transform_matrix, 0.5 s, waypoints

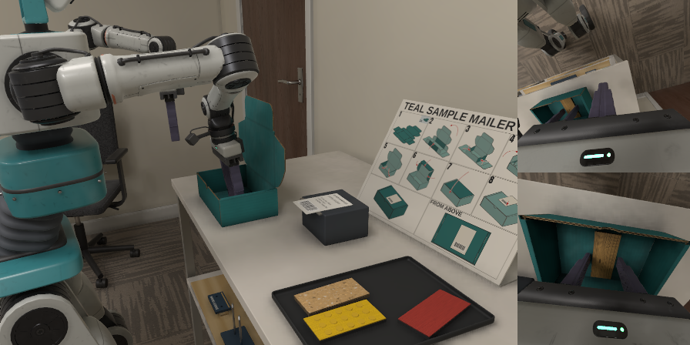R 472 -25 23, 14 -2 -99, 16 99 0, 64. L 396 206 161, 0 -7 -100, 34 94 -6, 0. Base. Camera -4 -996 462, 47 82 -33, 86 -51 -5
right matrix: -0.978 0.161 0.136 0.472 0.159 0.987 -0.023 -0.025 -0.138 -0.001 -0.990 0.023; gripper: 0.064
left matrix: -0.940 0.341 0.004 0.396 0.340 0.938 -0.069 0.206 -0.027 -0.063 -0.998 0.161; gripper: 0.000
base: 0.000 0.000 0.000

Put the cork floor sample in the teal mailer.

right matrix: -0.967 0.213 0.139 0.466 0.213 0.977 -0.019 -0.042 -0.139 0.012 -0.990 0.114; gripper: 0.104
